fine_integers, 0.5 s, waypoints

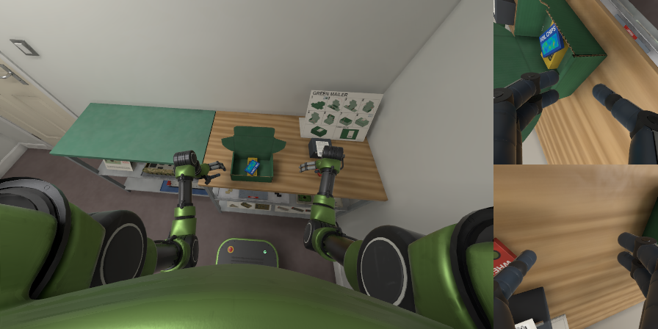R 553 -320 881, 17 36 -92, -10 93 35, 90, tips 0 -53 146, 12 53 147, -12 54 147. L 495 173 915, 37 -66 -66, -40 53 -75, 36, tips 0 27 145, 12 -26 146, -12 -26 147. Base. Camera 99 4 1702, 49 3 -87, 7 -100 0
55289,-32031,88058,-954,29090,5419,8953,0,-5298,14581,1151,5306,14702,-1152,5423,14737,49452,17294,91454,-8006,25898,-12083,3607,0,2719,14513,1152,-2629,14614,-1151,-2568,14653,0,0,0

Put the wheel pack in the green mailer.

59219,-42959,86009,-6285,30769,-23,9462,0,-5602,14546,1151,5479,14667,-1151,5530,14699,49482,17284,91439,-8010,25905,-12080,3641,0,2667,14508,1152,-2608,14602,-1152,-2583,14625,-6,16,1
